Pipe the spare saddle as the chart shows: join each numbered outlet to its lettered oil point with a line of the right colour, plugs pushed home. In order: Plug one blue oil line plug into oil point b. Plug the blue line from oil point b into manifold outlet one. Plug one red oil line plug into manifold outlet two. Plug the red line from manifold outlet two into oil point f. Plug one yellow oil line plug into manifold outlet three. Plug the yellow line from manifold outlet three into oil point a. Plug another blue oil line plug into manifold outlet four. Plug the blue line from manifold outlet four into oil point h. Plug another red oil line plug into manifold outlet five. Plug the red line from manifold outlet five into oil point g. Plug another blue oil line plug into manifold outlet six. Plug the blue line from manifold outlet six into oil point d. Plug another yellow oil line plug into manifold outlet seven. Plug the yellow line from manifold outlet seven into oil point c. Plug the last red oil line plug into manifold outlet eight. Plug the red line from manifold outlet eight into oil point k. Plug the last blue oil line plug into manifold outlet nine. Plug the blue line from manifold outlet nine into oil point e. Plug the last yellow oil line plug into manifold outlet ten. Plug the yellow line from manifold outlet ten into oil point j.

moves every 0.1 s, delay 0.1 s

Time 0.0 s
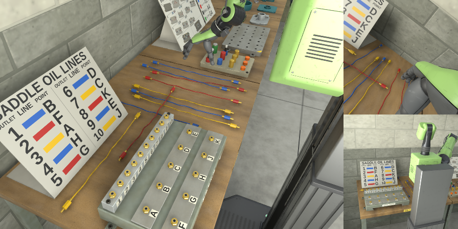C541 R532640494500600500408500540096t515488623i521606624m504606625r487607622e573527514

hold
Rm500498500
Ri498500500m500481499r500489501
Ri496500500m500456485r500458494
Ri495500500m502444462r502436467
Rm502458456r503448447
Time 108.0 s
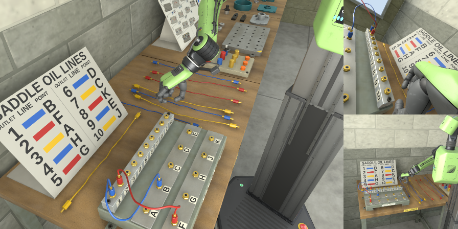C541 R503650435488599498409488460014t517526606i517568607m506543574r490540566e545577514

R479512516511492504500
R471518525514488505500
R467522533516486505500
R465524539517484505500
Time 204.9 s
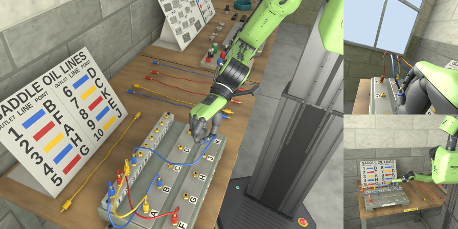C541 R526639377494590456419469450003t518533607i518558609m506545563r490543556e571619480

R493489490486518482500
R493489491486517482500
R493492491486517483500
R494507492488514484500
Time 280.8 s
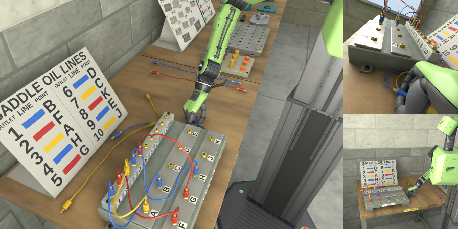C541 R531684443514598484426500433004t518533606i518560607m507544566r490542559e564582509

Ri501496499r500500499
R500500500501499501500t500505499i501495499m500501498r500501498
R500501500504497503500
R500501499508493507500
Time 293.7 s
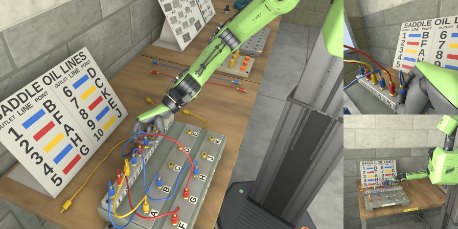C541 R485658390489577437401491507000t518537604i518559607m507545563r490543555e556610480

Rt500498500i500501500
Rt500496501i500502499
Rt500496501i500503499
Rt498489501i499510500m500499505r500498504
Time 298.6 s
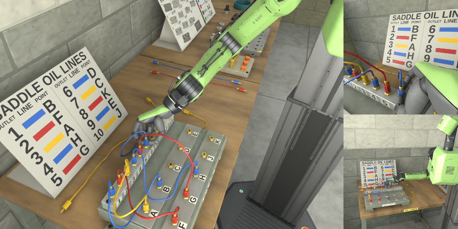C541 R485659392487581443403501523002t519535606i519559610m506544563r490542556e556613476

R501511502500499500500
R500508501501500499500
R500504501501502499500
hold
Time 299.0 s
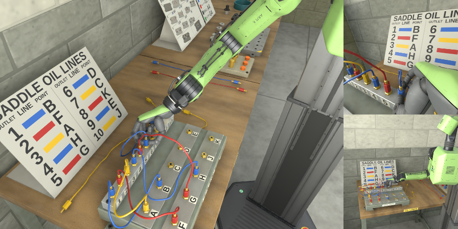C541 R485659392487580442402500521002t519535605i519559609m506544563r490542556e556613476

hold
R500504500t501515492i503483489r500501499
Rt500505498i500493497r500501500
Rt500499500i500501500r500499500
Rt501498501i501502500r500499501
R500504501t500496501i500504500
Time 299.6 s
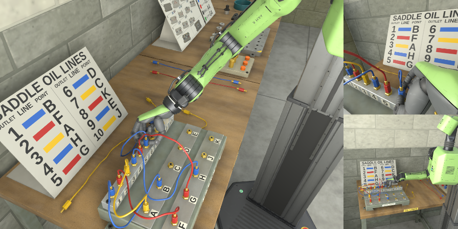C541 R485659392487581442403501522002t518534605i518559609m506544563r490543556e556613476

Rt500495500i500505500
Rt499491501i499510500m500499505r500499504
Rt499495500i499506499m500499507r500499505
Ri499503499m500499507r500498506
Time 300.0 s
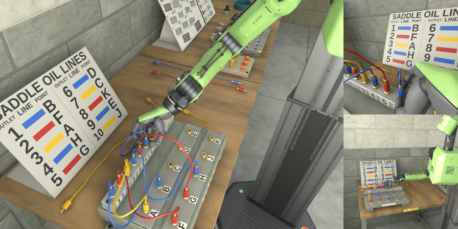C541 R485660392488581442403501523011t519528606i518565609m506544564r490542557e557613476

Rt499501500m500500506r500499505
R500499502r500500504
R503493512m500500503r500500503
R507487524
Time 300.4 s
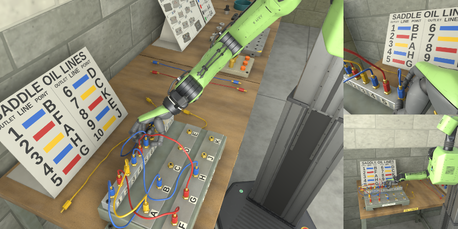C541 R485660393487581442403501523014t517526606i517568608m506543573r490540564e557613476

R518488534502498499500
R529493540504497496500
R536496543506500492500
R538498543507504490500
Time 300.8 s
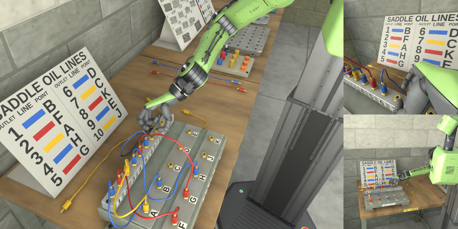C541 R492656406490583445402503521014t517526606i517568608m506543574r490540566e552597492

R537499541508508490500e475444520
R533499537508511492500e477455510
R519496524509507497500e485474503
R506494512509501501500e494490500
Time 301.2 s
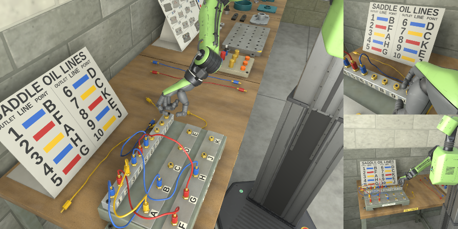C541 R506655423497589455406513532014t517526606i517568608m506543574r490540566e543576502

R500496505506499502500
hold
hold
hold
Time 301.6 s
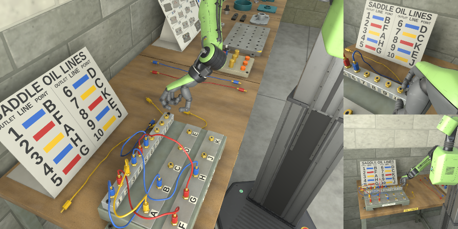C541 R508653427495592462406508533014t517526606i517568608m506543574r490540566e541573502

B500500495
B500500481
B500500465
R501500501 B500500457
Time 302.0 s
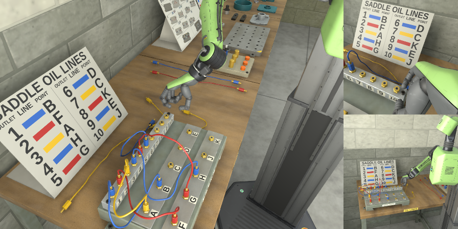C541 R508654431493593463407508537014t517526606i517568608m506543574r490540566e543573504

B500500461
B500500478
hold
hold
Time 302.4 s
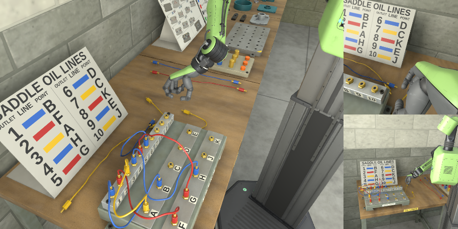C541 R509654443490592463411508545014t517526606i517568608m506543574r490540566e552573513

hold
hold
hold
hold
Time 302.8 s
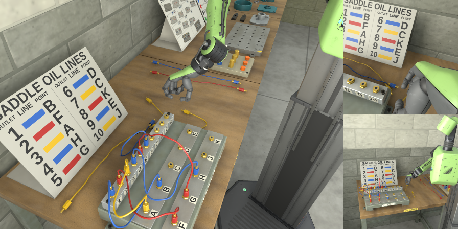C541 R509654442490592463411508545014t517526606i517568608m506543574r490540566e552573512

R500500499
hold
hold
R493511505502497500500
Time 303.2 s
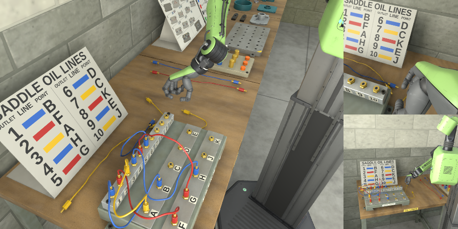C541 R509654442490592463411508545014t517526606i517568608m506543574r490540566e552574512

R485522511504495501500
R477530516505493501500
R473534517505492502500
R471534515503493503500
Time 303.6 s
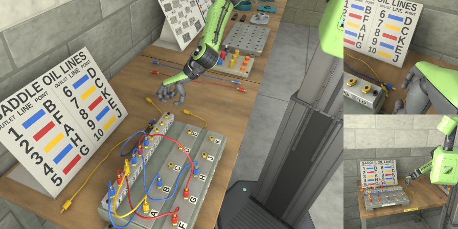C541 R502664447492594468407505537014t517526606i517568608m506543574r490540566e557580512

R472532511501495503500
R475526504498499503500
R479518498496501503500
R486509497
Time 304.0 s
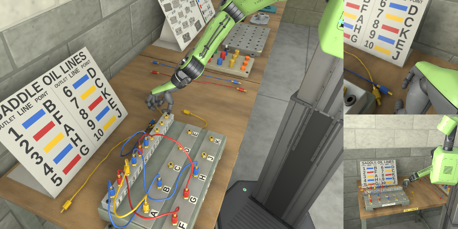C541 R491677451490594467406502533014t517526606i517568608m506543574r490540566e563593507

R494503499499501501500
hold
R500499500
R499499498t500503500i500497500
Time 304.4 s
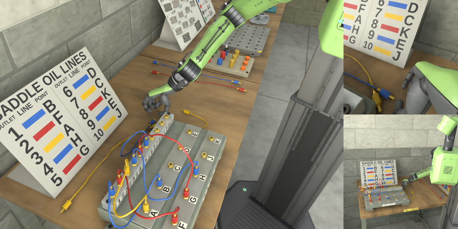C541 R489678451489593465406501533014t517526606i517568608m506543574r490540566e563596504

R497500492499498501500t500504499i500496499r500500499
R494502485497497502500t500502500i500497500r500501500
R493506481496497502500t501503498i501496498m500500499r500500499
R493511482496497502500t500499500i500500501m500501500r500500501
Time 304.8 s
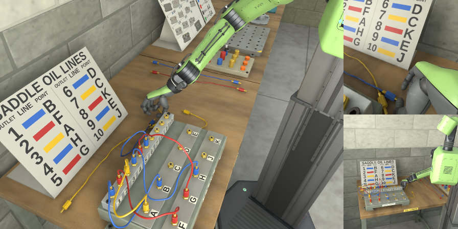C541 R487679446488592463405500531009t517529606i518565607m506543574r490540566e564599502

R495513489t500502499i500496499m500500499r500500499
R498513497t500498501i500502501m500500501r500500501
R499508500500499500500i500501500
hold
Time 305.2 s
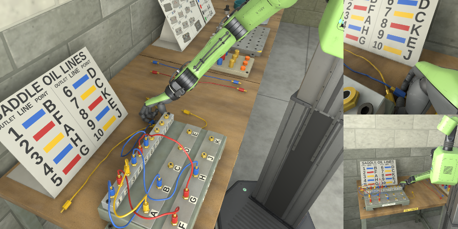C541 R486684442488591460404500528008t517530605i518563607m507543574r490540566e566606497

Rt500498502
Rt500498502i499501501
hold
hold
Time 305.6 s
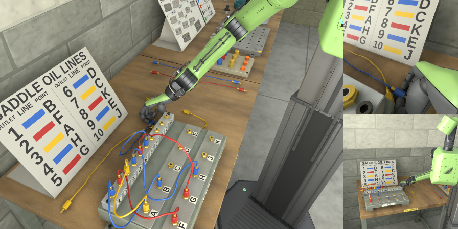C541 R486684442488591460404499528009t517530606i518565608m507543574r490540566e566606496

R499500499i500501500
R499499499
R499500499t501497502
R499502499
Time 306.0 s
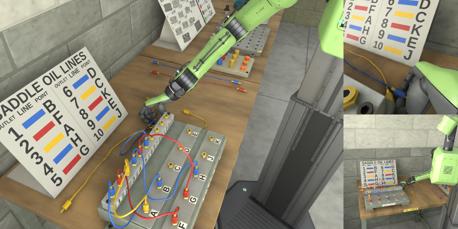C541 R486684442488591460404499528010t517529606i518565608m507543574r490540566e566606496

hold
hold
hold
R499499499
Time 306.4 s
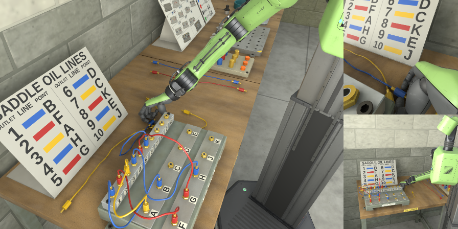C541 R486684442488591460404499528009t518530606i518565608m507543574r490540566e566606496

R499498499
R498500498
R498502498
hold
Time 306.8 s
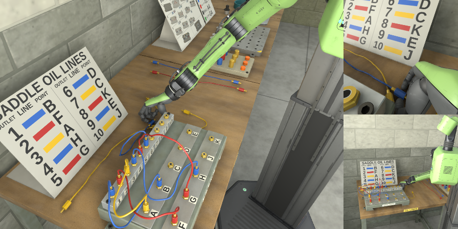C541 R486683442488591460404499528011t517528607i518565608m507543574r490540566e566606496

hold
Rt501498501
R498502499
Rt500503500i500496500
R498500499t500504500i500495500
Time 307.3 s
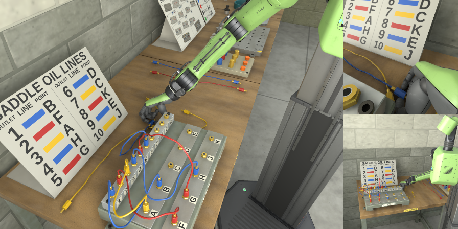C541 R486684442488591459404499528010t517529606i518565608m507543574r490540566e566606496

R498498499t500504500
R497498499i501495500
Rt501502500i501495500
Rt501500500i500499500
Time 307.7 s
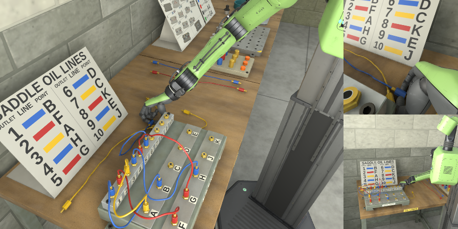C541 R486683442488591460404499528004t517533607i518560608m507543574r490540566e566606496

Rt501500498i500499498m500500499r500500499
Rt501503497i501497497m500500497r500500497
Rt501504497i501495497
Rm500500497r500500497
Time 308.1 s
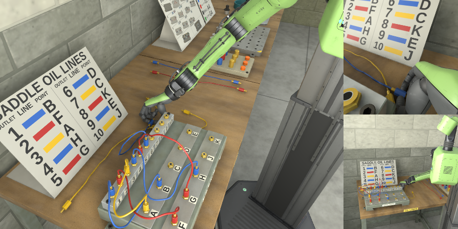C541 R486683442488591460404499528003t518533605i519559607m507543572r490540565e566606496

Rt500504499i501494498m500500497r500500497
Rt500503500m500500497
Rt500501500i501497499m500500497r500500497
R500498502500501500500i500497499m500500497r500500497
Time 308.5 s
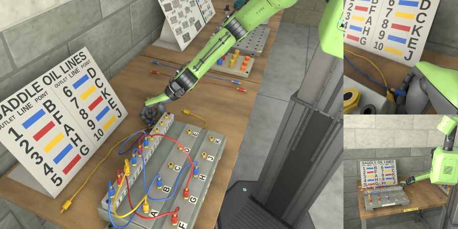C541 R486683442488591460404499528002t518534606i519558608m507543569r490540561e566606496

R502491509499502499500t500501500r500501498
R506484515499501499500m500501499
R515481517505493499500r500501500
R525482514512485499500
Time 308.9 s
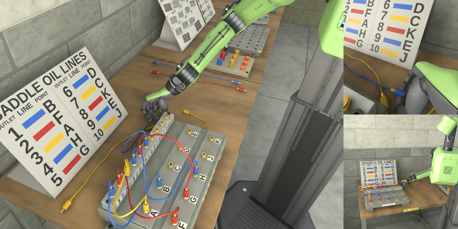C541 R487678446488591460404500529003t518533606i518559608m507544566r490541559e564601501

R537487508515479498500
R547492502514477496500t500502499
R555497497511477495500i501496498m500500499r500501499
R557500494508477495500t500503498i501495497m500500498r500501498
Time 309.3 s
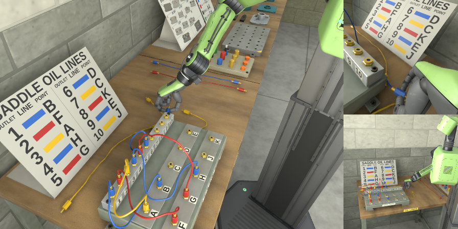C541 R504674449502597478400501498004t518533606i518559608m507544566r490542559e562586511

R548505492505478498500t500504498i501494497m500500497
R534508492503481500500t500505498i501494497m500501498r500501498
R520508493502485502500t500504498m500501498
R511508495501489503500t500502499i501497498
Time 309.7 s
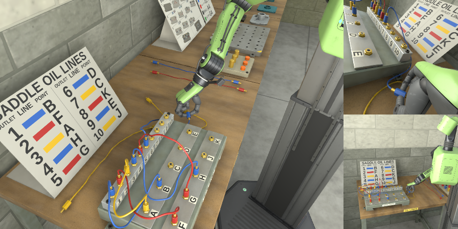C541 R522676446508599487405504469003t518533606i518559608m507545564r490543557e569585514

R504511498500494502500t500501499m500499501r500499501
R501514500499498502500m500499503r500499502
R500514500
R501512499m500500502r500499502
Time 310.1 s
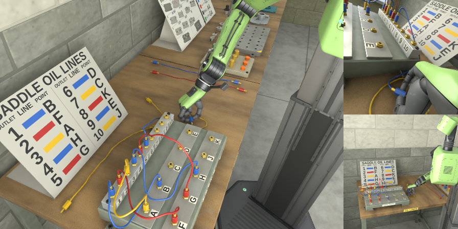C541 R524682445506599487408500462003t518533606i519559608m507544565r490542558e575590512

R501506499500500500500
R500502499500500500500
hold
Rt499501500
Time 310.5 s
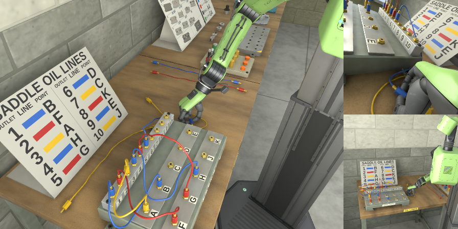C541 R524684445505599487407500462003t518533606i519559607m507544566r490541559e578594511

Rt499502499i500496499
Rm500500499r500501499
Rt500503499i501495499m500500498r500501498
Ri501495498
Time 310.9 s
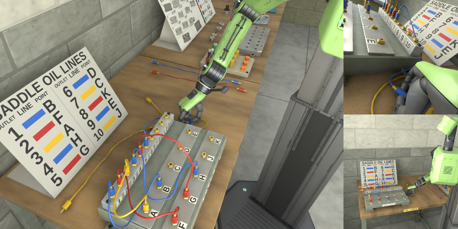C541 R524684445505599487407500462003t518534606i518559607m507544566r490542559e578594511

Rt500504498i501494497m500501498r500501498
hold
hold
Rm500500499
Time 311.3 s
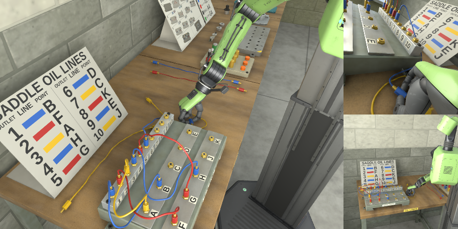C541 R524684445505599487407500462003t518534606i518558607m507545563r490543556e578594511

hold
hold
Rt499503499i501495498
R500500500i501496498
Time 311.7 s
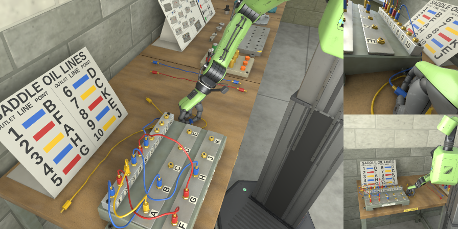C541 R524684445505599487407500462003t518534606i518558607m507545563r490543556e578594511

Rt499502499i501496499m500500501
hold
Rt500503499i501495498
Rt500504498i501494497
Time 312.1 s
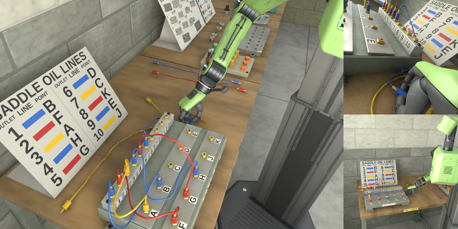C541 R524684445505599487407500462003t517534606i519559608m507545563r490543556e578594511

R500501500503498501500t500503499m500500499
R500501500507494503500t499502499i500496498
R500501499511489505500t499501500i500497499m500500501
R501501499513484507500r500499501
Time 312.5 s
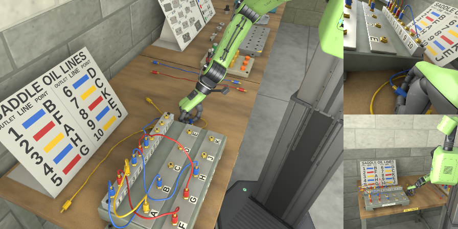C541 R524684446503600494410500457003t517534606i518558607m507545563r490543556e579594510

R501501499513481508500m500499502r500499502
R500501499512478508500m500499502
R500501499511477509500t500501499
R501501500510476510500m500500502r500500501
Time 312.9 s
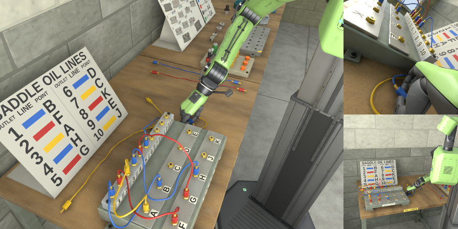C541 R523684446490599511426500433003t517533606i518559607m507544565r490542558e580596509

R502502500509476510500r500499501
R502502500508476511500r500499502
R502502500507475511500m500500501
R502502501506476512500i500497500
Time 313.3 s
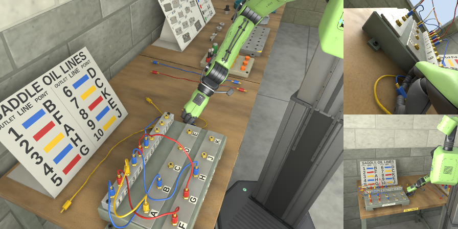C541 R522683445470594515454500411003t518533606i518559607m507544567r490541560e581596509

R502502502505476513500
R502503502504476514500
R502503502503477515500
R502503503502478516500
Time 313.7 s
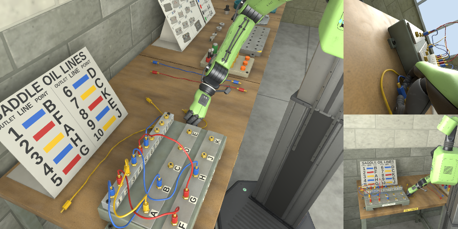C541 R522683444448585506487499401003t518534605i518559607m507544567r490541560e581595511

R502503503501479517500
R503503503500481517500
R502503503499485516500
R502503503499488514500
